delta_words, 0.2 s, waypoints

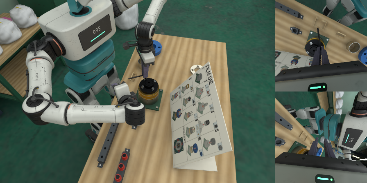R -112 591 474, -36 50 79, -21 -87 45, 26. L 21 655 620, 0 100 0, -29 0 96, 5. Base. Camera 824, -2 79 61, 100 3 0

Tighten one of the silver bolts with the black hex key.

R right 0 tipaway 0 L down 7 tipaway 0 close 5 B500500500
